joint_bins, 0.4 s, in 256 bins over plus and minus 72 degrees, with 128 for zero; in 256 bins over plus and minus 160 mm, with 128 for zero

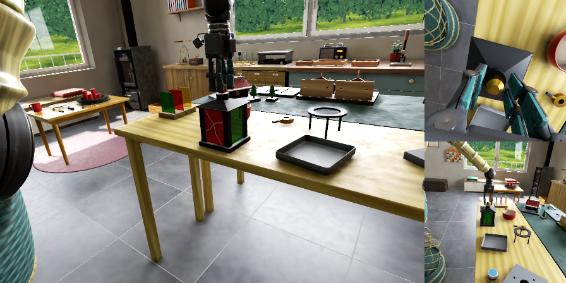R joints 157 2 -6 107 1 -50 101, 694 -291 197, -1 0 -100, 95 -31 -1, 40. Torso joints 483. Camera -37 -575 334, 84 38 -38, 38 -92 -7

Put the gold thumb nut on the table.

128 128 128 128 128 128 128 91 128
